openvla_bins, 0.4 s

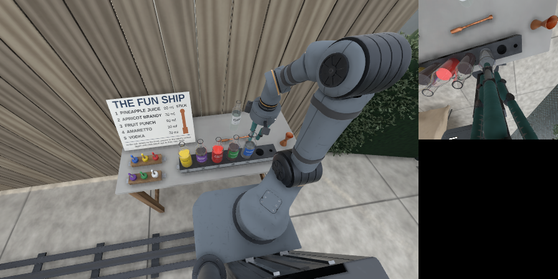R 205 -17 741, -1 54 84, 81 -49 32, 26. Camera 839, 0 -54 -84

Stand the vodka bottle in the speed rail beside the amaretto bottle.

128 127 126 128 128 128 27
